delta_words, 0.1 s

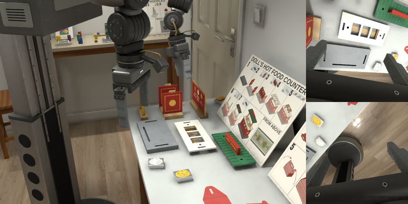R -60 362 733, 0 100 0, -38 0 -93, 110. L 102 451 1226, 16 96 -21, 22 -25 -94, 110. Base. Camera 691, -2 42 91, 100 4 0

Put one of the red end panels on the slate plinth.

R right 0 L left 21 down 6 away 60 tipaway 8 cw 3 tipleft 5 B500500500
